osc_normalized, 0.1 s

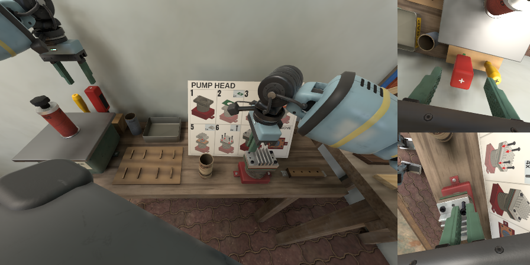R 515 -10 934, 0 1 -100, 92 39 1, 10. L 461 615 1051, 1 0 -100, -43 90 0, 68. Base. Head 24 47. Camera 192 32 1296, 62 28 -73, 41 -91 0

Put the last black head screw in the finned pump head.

[-0.001, 0.002, -0.012, 0.000, 0.000, 0.000, 1.00, 0.000, 0.000, 0.000, 0.000, 0.000, 0.000, -0.23, 0.000, 0.000, 0.000, 0.000, 0.000]
